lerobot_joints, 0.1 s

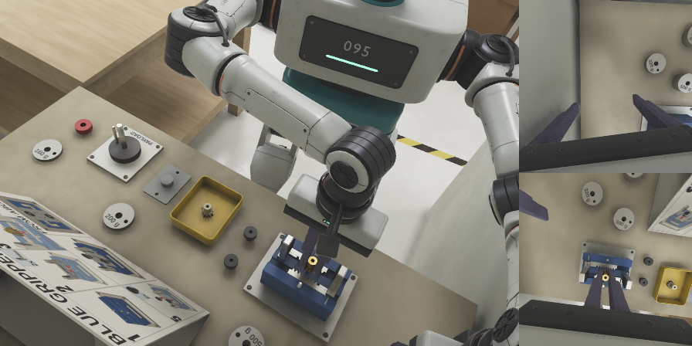R joints 105 0 -93 67 -75 93 -103, 486 49 103, 0 0 -100, -18 -98 0, 14. L joints 85 15 -46 42 53 -113 17, 626 241 99, 0 0 -100, 0 -100 0, 128. Torso joints 240. Camera 811 6 702, -60 -13 -79, -34 93 10
{"right_j1.pos": 104.6, "right_j2.pos": -0.2, "right_j3.pos": -93.2, "right_j4.pos": 66.9, "right_j5.pos": -75.4, "right_j6.pos": 92.6, "right_j7.pos": -102.8, "right_grip.pos": 11, "left_j1.pos": 85.0, "left_j2.pos": 15.3, "left_j3.pos": -46.1, "left_j4.pos": 42.2, "left_j5.pos": 52.9, "left_j6.pos": -113.0, "left_j7.pos": 17.2, "left_grip.pos": 100, "t1.pos": 239.7}

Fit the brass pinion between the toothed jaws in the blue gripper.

{"right_j1.pos": 104.4, "right_j2.pos": -0.3, "right_j3.pos": -93.3, "right_j4.pos": 66.8, "right_j5.pos": -75.5, "right_j6.pos": 92.5, "right_j7.pos": -102.6, "right_grip.pos": 7, "left_j1.pos": 85.0, "left_j2.pos": 15.3, "left_j3.pos": -46.1, "left_j4.pos": 42.3, "left_j5.pos": 52.9, "left_j6.pos": -113.1, "left_j7.pos": 17.2, "left_grip.pos": 100, "t1.pos": 239.7}
